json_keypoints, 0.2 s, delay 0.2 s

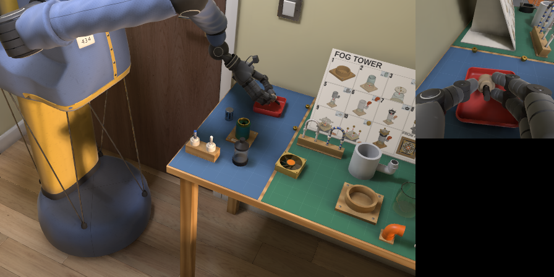R 708 327 50, 78 21 -59, 26 -97 0, 21, tips 0 -23 176, 15 21 178, -15 21 178. Base. Camera 1231 -1043 1059, -38 66 -65, 85 53 4
{"arm": {"points": [614.5, 301.9, 120.1, 702.7, 347.2, 49.6, 713.4, 307.8, 49.5], "thumb": [0.0, -22.6, 176.4], "index": [15.2, 20.7, 177.7], "middle": [-15.2, 20.8, 178.0]}, "base": [0.0, 0.0, 0.000]}

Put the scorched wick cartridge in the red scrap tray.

{"arm": {"points": [614.7, 302.0, 109.8, 705.1, 340.9, 39.9, 712.0, 315.4, 39.7], "thumb": [0.0, -9.3, 171.5], "index": [15.2, 11.4, 174.7], "middle": [-15.2, 9.4, 174.1]}, "base": [0.0, -0.1, 0.000]}
